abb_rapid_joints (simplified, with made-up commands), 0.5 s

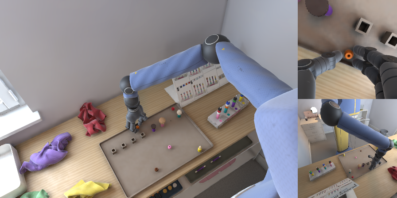R joints 78 27 -110 80 -65 -8 43, 813 -163 30, 1 -2 -100, -19 98 -3, 21, tips 0 -22 177, 15 21 179, -15 21 178. Torso joints 876. Base. Camera 133 215 1258, 50 -36 -79, -64 -77 -6
MoveAbsJ [78.2,26.7,-109.6,79.9,-64.6,-7.7,42.6], v10, fine, tool0;
g_MoveTo 20.9;
Set_thumb [0.0,-22.1,176.6];
Set_index [15.2,21.2,178.5];
Set_middle [-15.2,21.4,178.1];
Set_torso [875.8];
Set_base [0.0,0.0,0.0];

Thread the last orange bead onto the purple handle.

MoveAbsJ [77.8,26.5,-109.7,79.5,-64.1,-8.0,42.4], v10, fine, tool0;
g_MoveTo 12.3;
Set_thumb [0.0,-17.8,176.6];
Set_index [15.2,15.7,178.0];
Set_middle [-15.2,15.9,178.1];
